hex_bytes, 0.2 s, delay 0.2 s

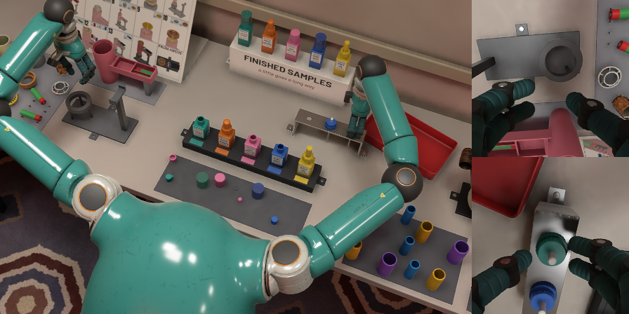R 351 1416 1038, -1 100 -1, -18 -1 -98, 33, tips 0 -26 145, 12 25 147, -12 25 146. L -411 1337 1147, 0 100 0, -86 0 50, 28, tips 0 23 146, 12 -22 147, -12 -22 146. Base. Camera 1520, 1 84 55, 100 -2 0

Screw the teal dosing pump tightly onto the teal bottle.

805803809800800800DC68008368008007CD8008007CE800800800800800800800C68800800800800800800800800800800800800
